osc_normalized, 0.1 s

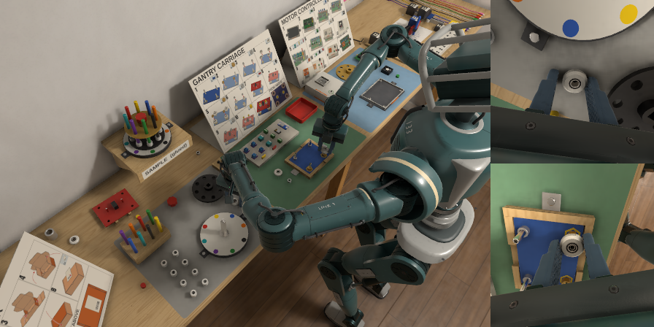R 364 5 897, 0 0 -100, -94 -33 0, 29. L 466 371 862, 0 1 -100, 95 32 0, 36. Base. Camera -35 861 1946, 42 -46 -78, -74 -68 0

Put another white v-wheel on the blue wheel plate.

[-0.002, 0.004, -0.033, 0.000, 0.000, 0.000, 1.00, 0.000, 0.000, 0.000, 0.000, 0.000, 0.000, 1.00, 0.000, 0.000, 0.000]
